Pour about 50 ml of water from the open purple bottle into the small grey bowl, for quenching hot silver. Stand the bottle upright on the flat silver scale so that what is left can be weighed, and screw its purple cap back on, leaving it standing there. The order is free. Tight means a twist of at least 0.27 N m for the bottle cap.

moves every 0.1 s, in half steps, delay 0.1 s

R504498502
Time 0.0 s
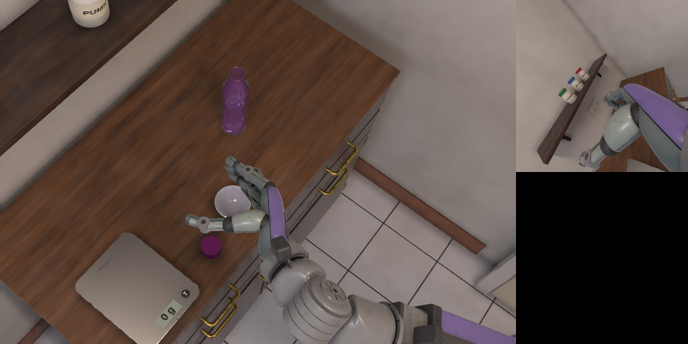C563 R497702343411523539544519588093t515490622i521603619m504605623r487605619l472601598e552701295

R506510513
R512528530501498497500
R514548555502496496500
R514558572504494495500
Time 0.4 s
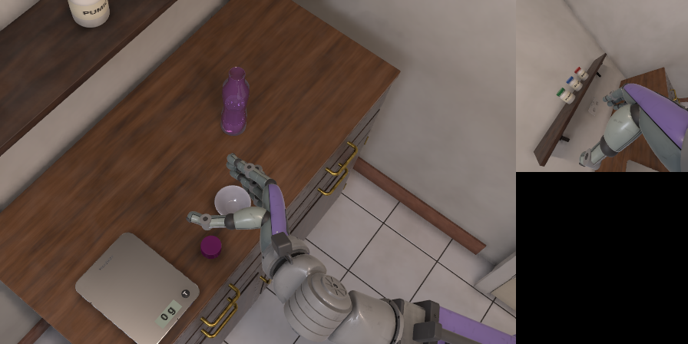C563 R498705346411524539543518588093t515490622i521603619m504605623r487605619l472601598e553702296

R505566585506492494500
R499568594506490494500
R499572601504490495500
R503574600504490495500
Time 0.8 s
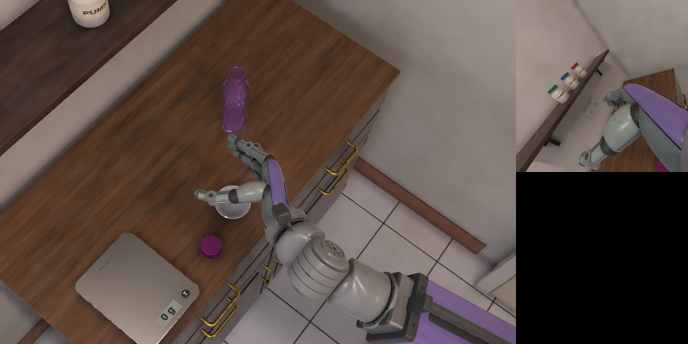C563 R498718362410525534538513591093t515490622i521603619m504605623r487605619l472602598e556713309

R510576599503490498500
R515576596504488499500
R521580594506488501500
R527584592504490502500
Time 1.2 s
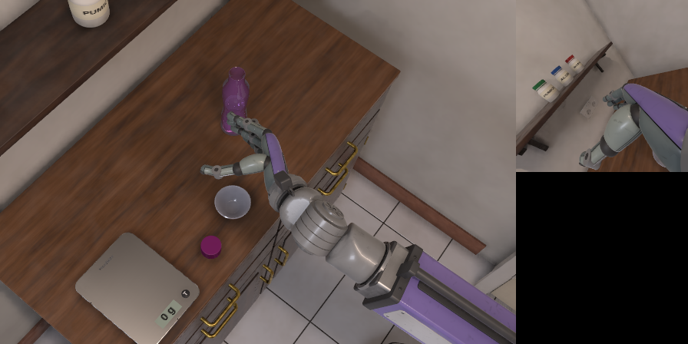C563 R500732380407525528532510594093t515490622i521603619m504605623r487605619l472602598e559725325

R535586587504492502500
R541588581503492505500
R546588575504492507500
R551592572505494508500
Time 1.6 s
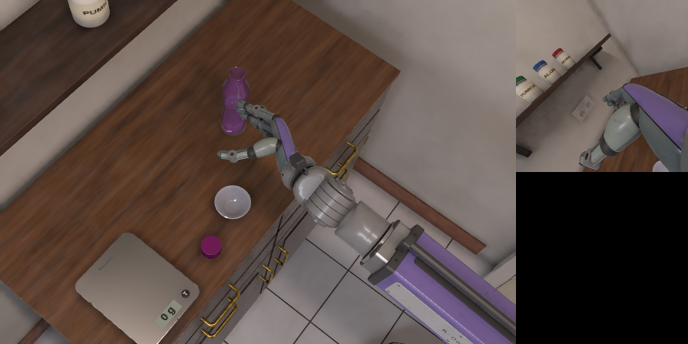C563 R505749396405522523525508596093t515490622i521603619m504605623r487605619l472602598e565739340

R559590564507496510500
R564592558507498510500
R566588557508500512500
R561588561508500512500
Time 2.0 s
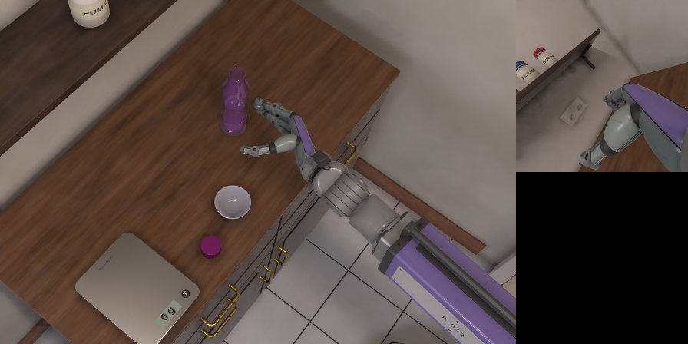C563 R516766408403514521522505598093t515490622i521603619m504605623r487605619l472602598e575756351

R551586567509502513500
R541588574509504513500
R534586578510506512500
R530582579509508511500
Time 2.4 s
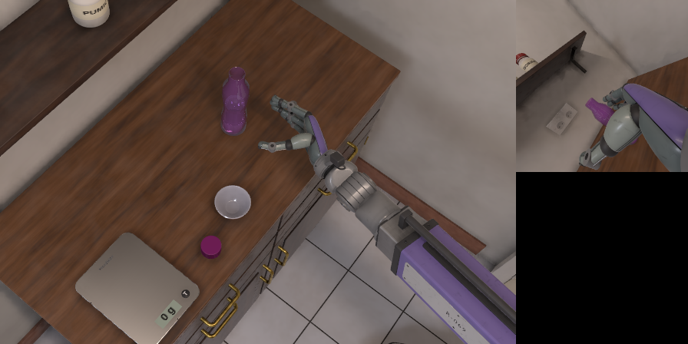C563 R525783421403504522522501598093t515490622i521603619m504605623r487605619l472602598e582775361

R528576572507508507500
R524572566504508507500
R515566552502506503500
R503562541498504501500
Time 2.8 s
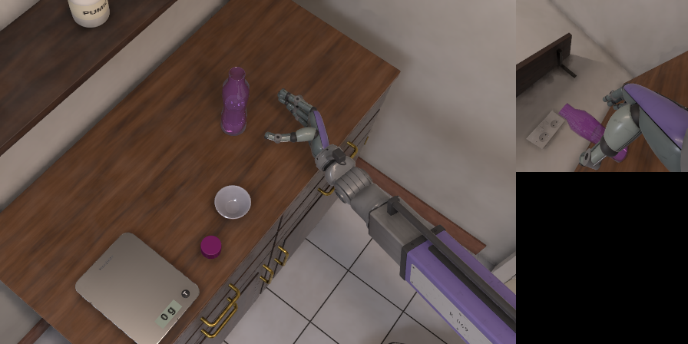C563 R530797435404498526526498596093t515490622i521603619m504605623r487605619l472602598e583791374

R494556528496502498500
R488548518493500497500
R489534509
hold
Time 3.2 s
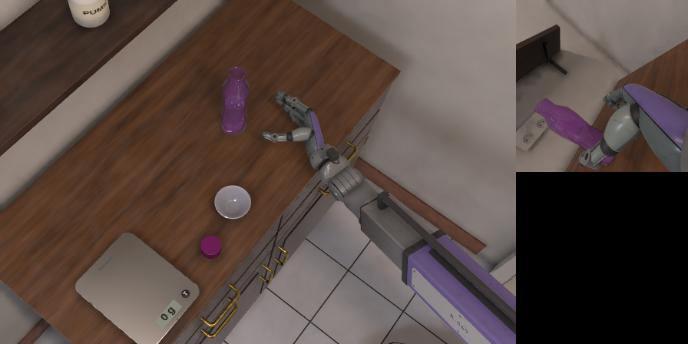C563 R529808440404499527527500596093t515490622i521603619m504605623r487605619l472602598e581801380

hold
hold
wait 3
R502496499
hold
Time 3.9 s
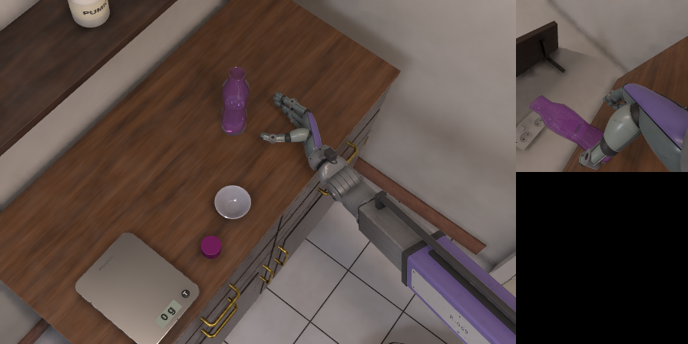C563 R528809440404500527527500596093t515490622i521603619m504605623r487605619l472602598e581802380

hold
hold
R483498504
R466500510t500501500
R449500517m500499500
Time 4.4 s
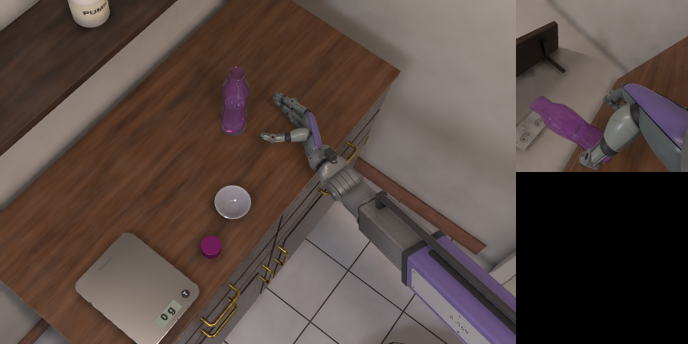C563 R527809440404500527527500596093t515490622i521603619m504605623r487605619l472602598e580802380

R441500519t500501500i500499501m500498500r500498500l500499501
R437500520t500503500m500499500
R438500519t500509501i500496501m500498500r500494500l500496502
R443498516t500502500i500498501m500497500r500498500l500498501
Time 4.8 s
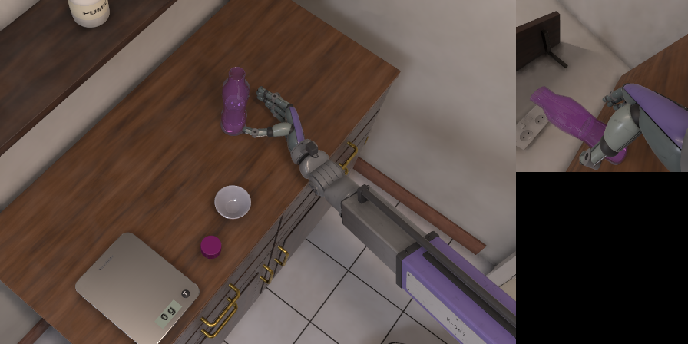C563 R517809444404500527527500596093t515492622i521603619m504604623r488604620l472601599e570803384

R449498514t500503500i500497501m500495500r500496500l500498501
R456498512t500503499i500495501m500495500r500496500
R460498512i500496501m500495500l500497502
R468498509t500504500i500495501m500495500r500496500l500495503
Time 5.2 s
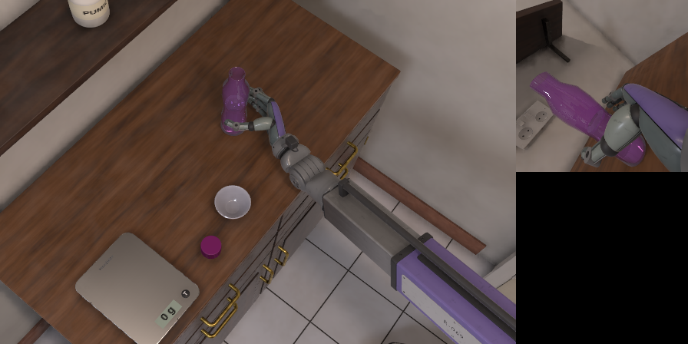C563 R506809447404500527527500596086t515497622i521598621m504599623r488598620l472598600e561803388

R476498506t500505500i500495501m500495500r500496500l501494503
R485498503m500495500r500496500l500498501
Rt500505500i500494501m500499500r500497500l500498501
Rt500501500i500499501m500498500
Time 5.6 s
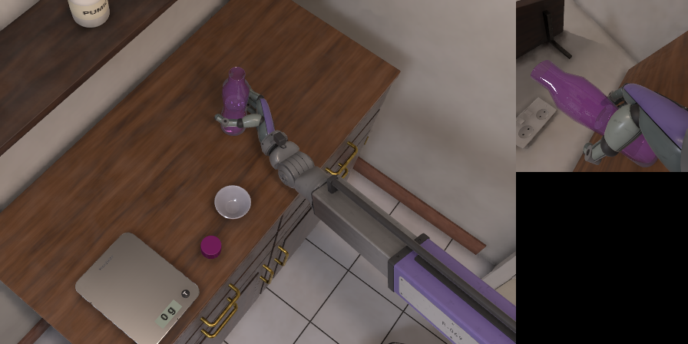C563 R501809448404500527527500596074t515503622i521592622m504593623r488593620l472592603e556803390

Ri500492501m500498500
Rt500502500i500491500m500495500r500496500l500497501
Rt500504500i500494500m500495500l500496501
Ri500496500m500495500r500496500
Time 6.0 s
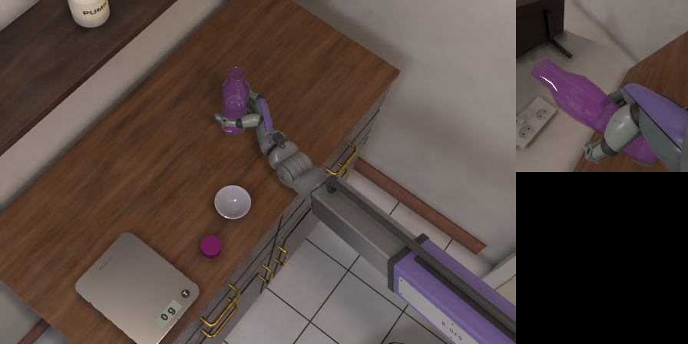C563 R500809448404500527527500596067t515505622i521584623m504590623r488591620l472591604e556803390

Rt500503500i500494500m500495500r500496500l500499500
Rt500503500m500495500r500496500l500502500
Rt500503500i500495500m500495500r500496500
Rt500504500i500495500m500495500r500496500
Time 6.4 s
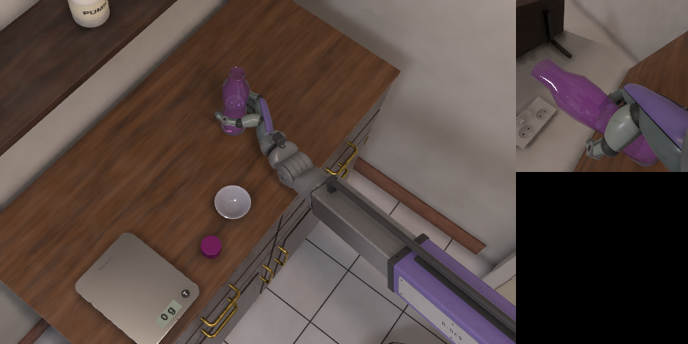C563 R500809448404500527527500596056t515509622i521577623m504584623r488586620l472588604e556803390

Rt500504500m500495500r500495500l501497501
Rt500504500i500501500m500495500r500496500l501496501
Rt500504500i500502500m500495500r500495500l500496501
Rt500503500m500495500r500495500l500501500
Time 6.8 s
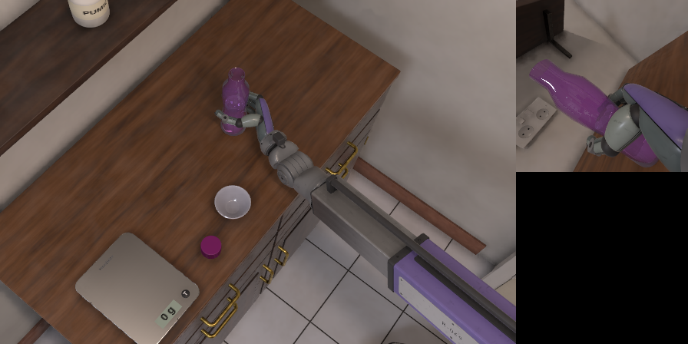C563 R501809448404500527527500596047t515514622i521574623m504578623r488580620l472587605e556803390

Rt500503500m500495500r500495500l500504499
Rt500503500m500495500r500494500
Rt500503500m500495500r500494500
Rt500503500m500495500r500494500
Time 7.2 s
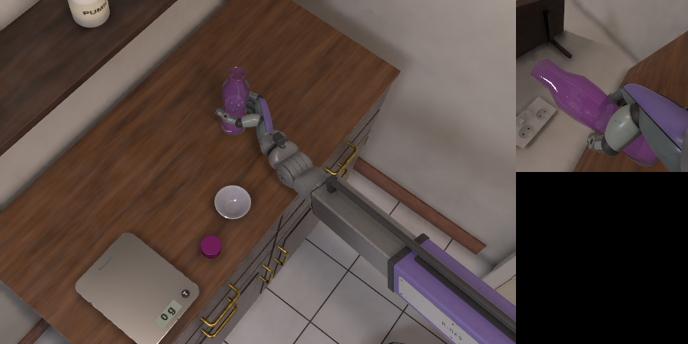C563 R501809448404500527527500596042t515517622i521576623m504572623r488575620l472589604e556803390

Rt499504500m500495500r500500499
Rt499504500m500495500r500501500
Rt500504500m500495500
Rt500499500m500495500
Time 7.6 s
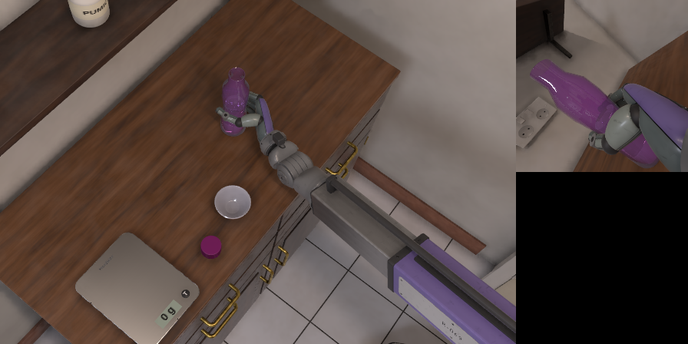C563 R500809448404500527527500596034t515521622i521576623m504565623r488572619l472590604e556803390

Rt500504499i500498500m500499499r500499500
Rt501512497i500494499m500498498r500497499
Rt502520495i500490499m500496498r500496499l500499500
Rt501518495i500491499m500494498
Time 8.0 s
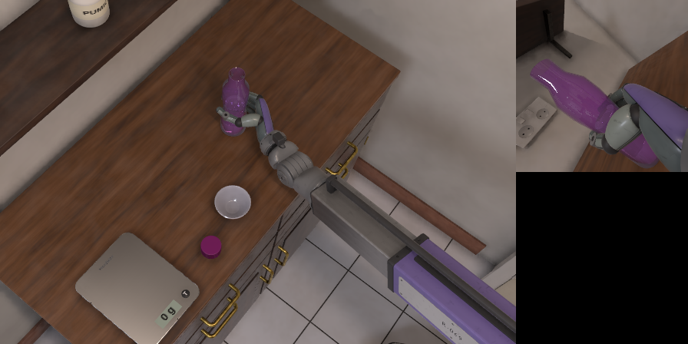C563 R500809448404500527527500596030t515524621i521574623m504564623r488572620l472590604e556803390

Ri500492499m500493498l500501500
Rt500514496r500496499l500504499
Ri499492499
Rl500501500
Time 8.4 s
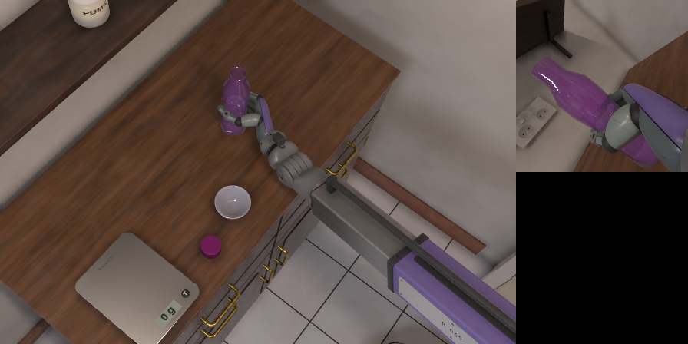C563 R500809448404500527527500596025t516527621i521572623m504563622r488571619l472591604e556803390

hold
hold
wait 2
R504498499
hold
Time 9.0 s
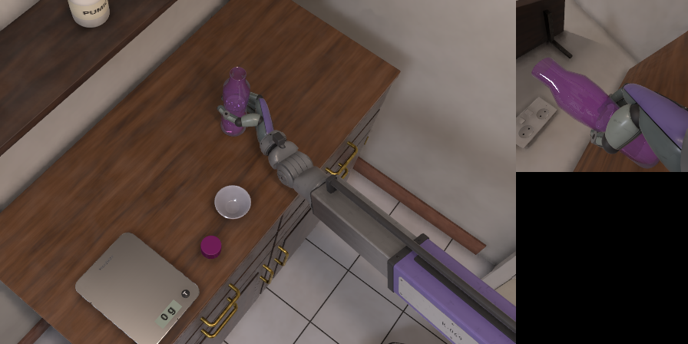C563 R500809448404500527527500596025t515527620i520572623m504562622r488570619l472592603e556803390

hold
hold
R502494499
R502486499
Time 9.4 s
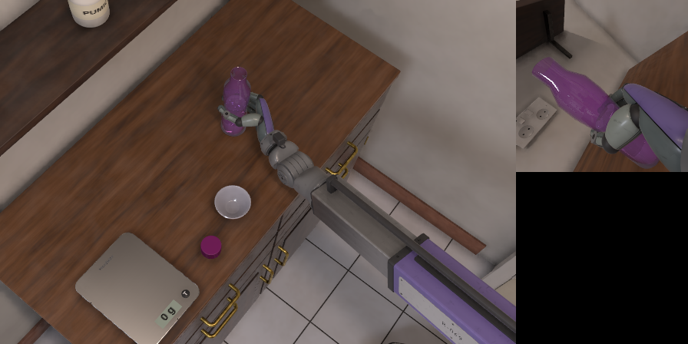C563 R501809448404500527527500596025t515527620i520572623m504562622r488570619l472592603e556803390

R503474501
R503464501
R502462499
R502466499
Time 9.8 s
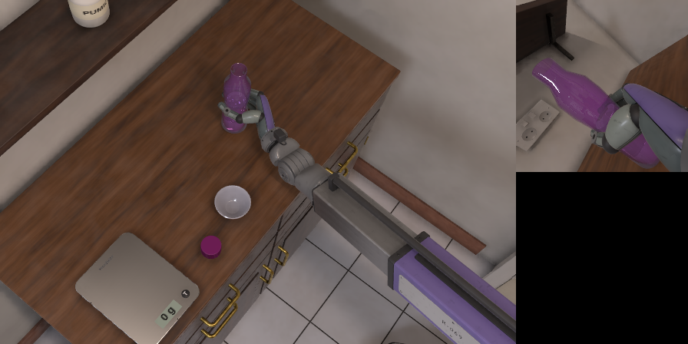C563 R501805449404500527527500596025t515527620i520572623m504562622r487570619l472592603e556800390

R502478499
hold
hold
Rt500513497i501492499r500498500l500499500
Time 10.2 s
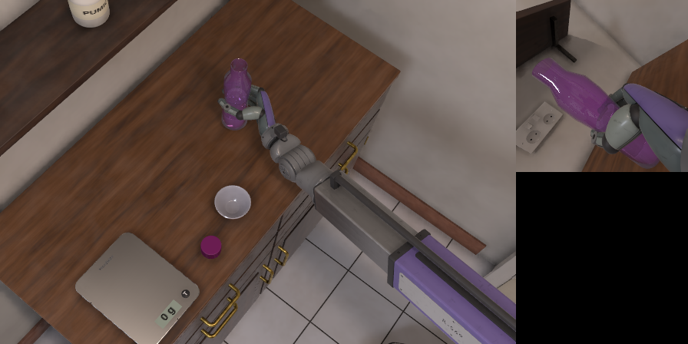C563 R501802449404500527527500596025t515527620i520572623m504562622r487570619l472592603e556797389

hold
R507490488501500497500
R516476473r500497499l500504499
R528470455507500493500
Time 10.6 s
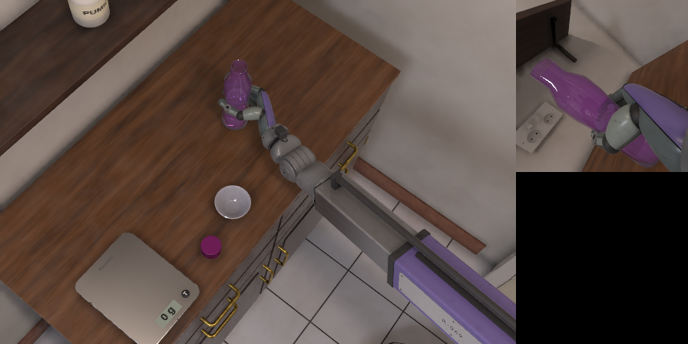C563 R501801448404500527527500596025t514526621i521571623m504562622r487571619l472591603e556797389

R537478447513498484500
R545492444521498474500
R547498448522498469500
R545500449526498466500
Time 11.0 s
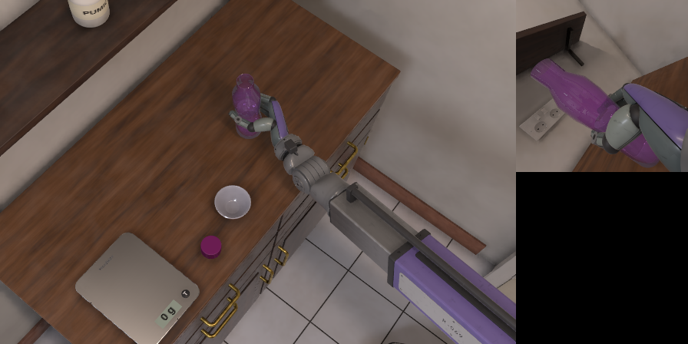C563 R508798438404509527526488596025t514526621i521571623m504562622r487571619l472595602e563793380

R544502450526496466500
R543506453527496468500
R543510453526498466500
R540512455526498466500
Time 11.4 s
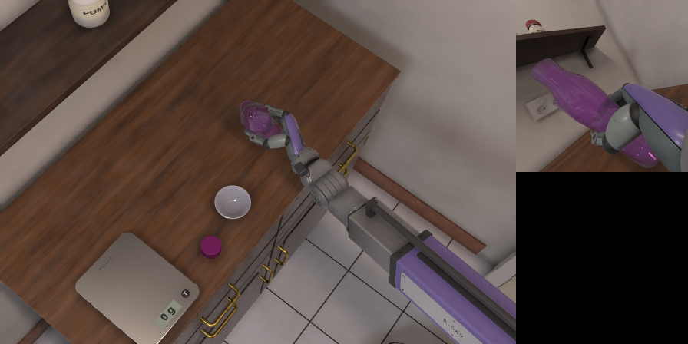C563 R516800429407525528519467592025t514526621i521571623m504562622r487570619l472595602e572791372

R536514457526498466500t502514497r501498500l500499500
R534516461527498468500
R531520463527498468500
R525520469525498469500l500504498
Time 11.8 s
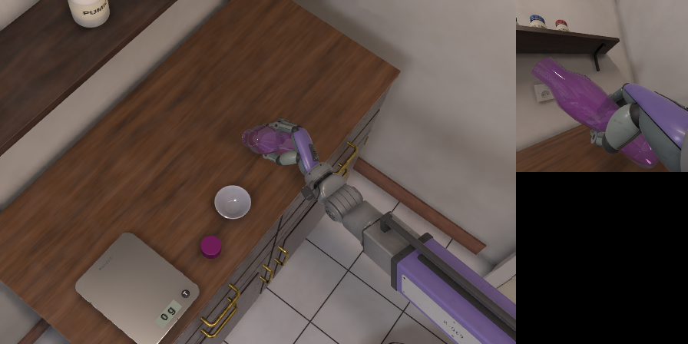C563 R524804421414539533510448585025t515526621i521571623m504562622r488570619l472594602e579792364

R521522474526498466500l500505498
R517526479526498466500l500505498
R513526484526498466500l500504498
R509526492524500470500r500498500l500501500
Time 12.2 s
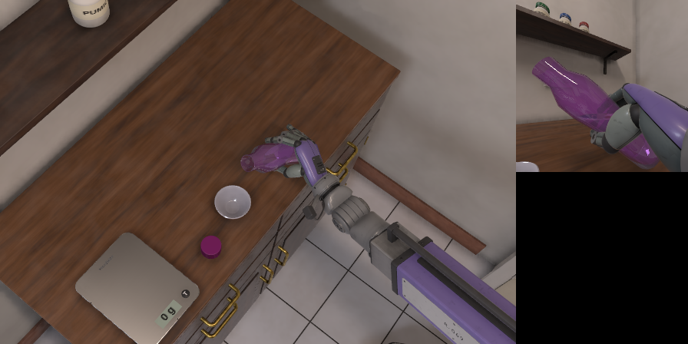C563 R528809417423550540496434575025t515526621i521571623m504562622r488570619l472599600e583794360

R505526497522500471500
R504526499521500474500
R503522501518498476500
R504518502516500480500r500497499l500499500
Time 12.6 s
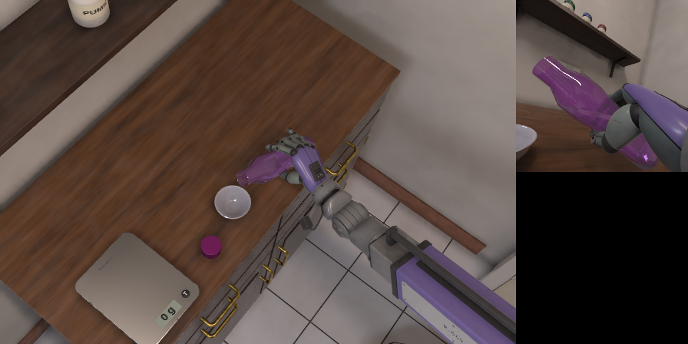C563 R529815416433556548483425564025t515526621i521571623m504562622r488570619l472599600e583797359

R504516502514500481500
R506514501512500485500t500514497l500501500
R504510499508500487500
R503506501506500491500
